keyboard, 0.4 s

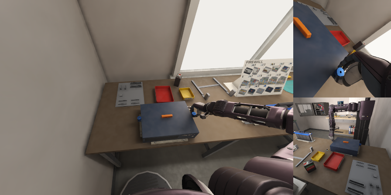R 305 555 361, 0 100 0, -28 0 96, 20, tips 12 22 105, 20 54 106, 5 54 105, -8 34 55, -18 33 50. Base. Head -12 48. Camera 657, 0 74 67, 100 0 0

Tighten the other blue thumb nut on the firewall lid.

> f1 s1 e31 x17 thumb 1 5 -2 index 0 -5 -2 middle 0 -5 -2 ring 0 0 -3 little 1 0 -3
